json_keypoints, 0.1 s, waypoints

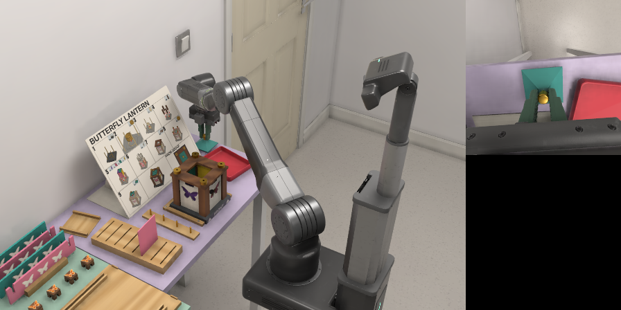R 648 -408 52, 0 0 -100, -100 1 0, 16. Base. Camera -444 1200 1378, 42 -69 -59, -85 -52 1
{"arm": {"points": [647.4, -408.2, 171.9, 665.9, -407.8, 52.0, 629.5, -407.6, 51.9]}, "base": [0.0, 0.0, 0.000]}

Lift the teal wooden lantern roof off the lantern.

{"arm": {"points": [647.4, -408.8, 172.0, 678.0, -408.6, 52.1, 617.6, -408.3, 51.9]}, "base": [0.5, 0.6, 0.000]}
